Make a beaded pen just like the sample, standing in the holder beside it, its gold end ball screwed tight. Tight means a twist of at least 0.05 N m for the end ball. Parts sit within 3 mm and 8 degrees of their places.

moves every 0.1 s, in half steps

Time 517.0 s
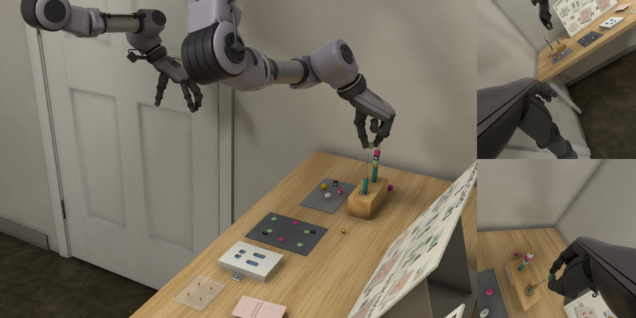C526 R578633548500600500600500503002t514534625i521558626m505545564r488542557l473539552e492569495 L457645640500600500406500534096t515512623i526395624m505394625r484394622l460398603e388569593

R500500500500500500500
hold
hold
hold
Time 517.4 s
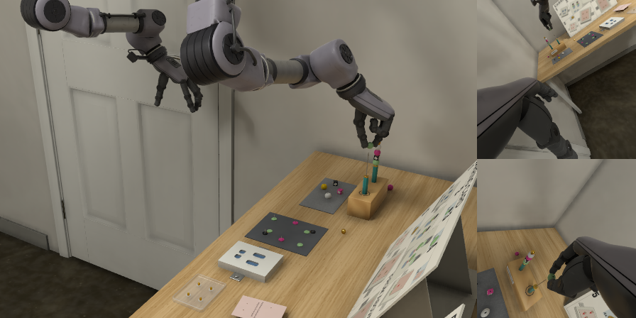C526 R578633548500600500600500503002t515534625i521558626m505545564r488542557l472539552e492570495 L457645640500600500406500534096t515512623i526395624m505394625r484394622l460398603e388569593

hold
R498508504498500497500
R498516507496500495500
R495518506
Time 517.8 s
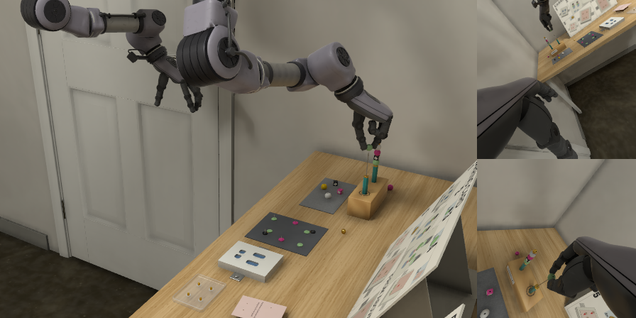C526 R577635549502600499600498503002t515534625i521558626m505545564r488542557l472539552e489571497 L457645640500600500406500534096t515512623i526395624m505394625r484394622l460398603e388569593

R498514501499500498500
R502510499
R501510502
hold
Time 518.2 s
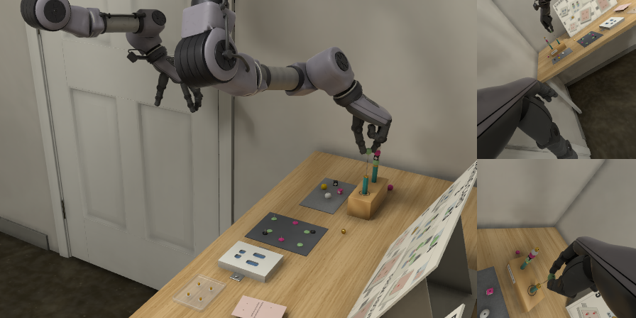C526 R578637549502600498600498503002t515534625i521558626m505545564r488542557l472539552e488573500 L457645640500600500406500534096t515512623i526395624m505394625r484394622l460398603e388569593

hold
R499500498
hold
R500502500
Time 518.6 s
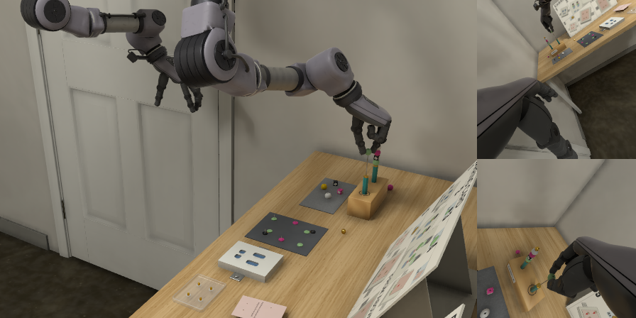C526 R577637549502600498600498503002t515534625i521558626m505545564r488542557l472539552e488573500 L457645640500600500406500534096t515512623i526395624m505394625r484394622l460398603e388569593

R500510500
R500520500
R500528500
R502532499
